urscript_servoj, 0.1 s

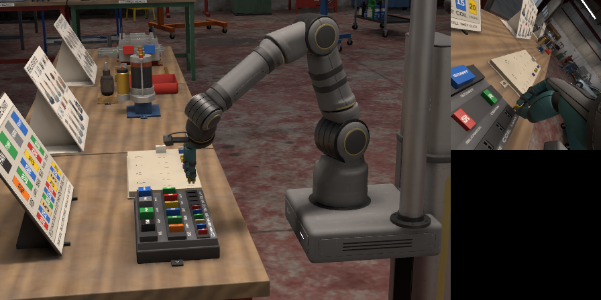R joints -21 11 -1 113 -41 75 125, 418 5 72, 1 -8 -100, 5 -100 8, 0, tips 13 32 104, 21 45 105, 7 44 105. Torso joints 444. Base. Camera 534 1672 628, -11 -95 -29, -99 12 -1
servoj([-0.3707, 0.1913, -0.0215, 1.9689, -0.7150, 1.3084, 2.1780])
rq_move(255)
set_thumb([0.013, 0.032, 0.104])
set_index([0.021, 0.045, 0.105])
set_middle([0.007, 0.044, 0.105])
set_torso([0.444])
set_base([0.000, 0.000, 0.0000])

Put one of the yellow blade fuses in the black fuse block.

servoj([-0.4661, 0.2890, 0.0496, 1.8488, -0.6604, 1.4114, 2.2645])
set_thumb([0.015, 0.047, 0.098])
set_index([0.018, 0.038, 0.103])
set_middle([0.004, 0.035, 0.101])
set_base([0.000, 0.000, -0.0005])
